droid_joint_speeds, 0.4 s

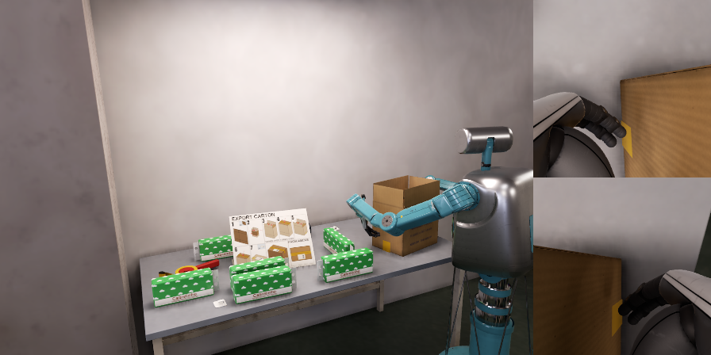R joints 60 38 -34 59 84 -104 53, 511 -268 905, -56 74 -37, 45 -10 -89, 78, tips 16 0 124, 21 93 125, 4 93 125. L joints 61 17 -29 59 69 -105 61, 529 118 906, -62 -69 -37, -46 -6 89, 78, tips 15 0 125, 21 -94 126, 4 -93 125. Torso joints 284. Base. Camera -633 1676 1607, 80 -56 -21, -58 -81 -5

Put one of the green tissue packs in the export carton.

[0.01, 0.01, 0.00, -0.02, 0.00, -0.01, -0.02, 0.19, 0.000, 0.000, 0.000, 0.000, 0.000, 0.000, 0.000, 0.000, 0.000, 0.00, 0.02, 0.01, 0.00, 0.00, -0.01, -0.02, 0.18, 0.000, 0.000, 0.000, 0.000, 0.000, 0.000, 0.000, 0.000, 0.000, 0.000, 0.000, 0.000, 0.000]
